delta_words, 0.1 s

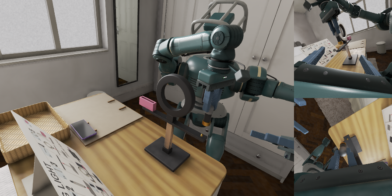R 212 256 461, 1 100 1, -86 2 -50, 23. L 377 330 415, -92 -9 38, 28 53 80, 110. Base. Camera 1334, 2 45 89, 100 -4 0

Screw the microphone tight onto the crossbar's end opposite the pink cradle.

R left 12 down 8 near 18 tipaway 0 close 4 L right 0 tipaway 0 B500500500
